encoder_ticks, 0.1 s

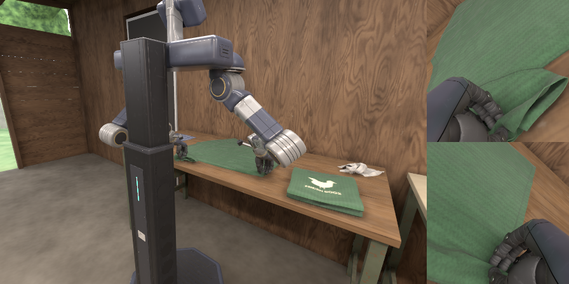R joints 93 51 -128 112 9 -50 52, 392 -241 815, 2 0 -100, 100 0 2, 1, tips 17 45 119, 21 59 124, 4 61 123, -12 60 122, -27 62 109. L joints -3 -42 13 124 15 -45 -10, 283 237 814, 2 0 -100, -100 0 -2, 2, tips 16 -43 120, 21 -58 124, 4 -62 124, -12 -60 122, -28 -62 109. Torso joints 626. Base. Camera -554 -625 1243, 78 57 -26, 60 -80 2
3110,2632,591,3323,2155,1479,2638,1,17,45,119,21,59,124,4,61,123,-12,60,122,-27,62,109,2010,1576,2191,3457,2215,1533,1934,2,16,-43,120,21,-58,124,4,-62,124,-12,-60,122,-28,-62,109,626,0,0,2048

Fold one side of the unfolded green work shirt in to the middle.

3102,2630,598,3317,2159,1478,2636,3,16,41,121,21,57,123,4,61,124,-12,59,122,-27,61,109,2009,1584,2191,3453,2212,1529,1935,6,16,-40,121,21,-58,124,4,-62,124,-12,-59,122,-28,-61,109,626,0,0,2048
